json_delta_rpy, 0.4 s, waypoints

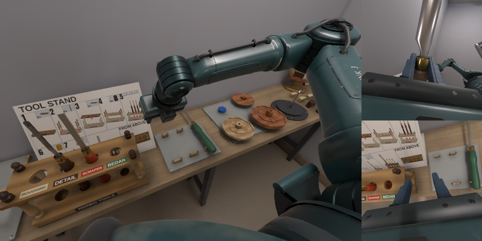R 459 -118 219, 52 9 -85, 7 -100 -7, 46. L 335 342 506, 46 -83 32, -87 -48 1, 26. Base. Head -25 42. Camera 105 -35 524, 67 -31 -67, -42 -91 0

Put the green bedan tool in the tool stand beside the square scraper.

{"right": {"position": {"x": 67.8, "y": -119.7, "z": -79.6}, "rotation": {"roll": 0.7, "pitch": 25.1, "yaw": 0.2}}, "left": {"position": {"x": 0.2, "y": -0.5, "z": 0.7}, "rotation": {"roll": -0.1, "pitch": -0.1, "yaw": 0.0}, "grip": 0.00}}
